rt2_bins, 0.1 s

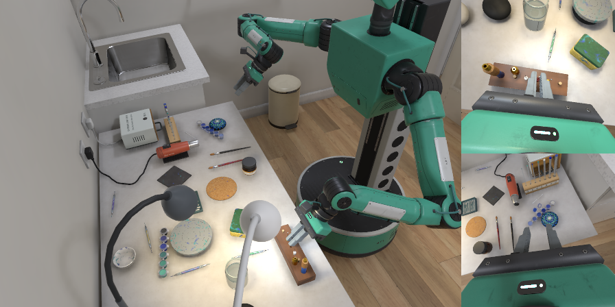R 541 -207 959, 69 -15 -71, -21 -98 1, 34. L 631 451 817, 65 -3 -76, -5 -100 -1, 8. Base. Camera 937 931 1697, -21 -71 -67, -93 35 -8

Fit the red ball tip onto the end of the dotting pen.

0 128 128 128 128 128 128 176 123 130 139 128 128 128 255 128 128 128
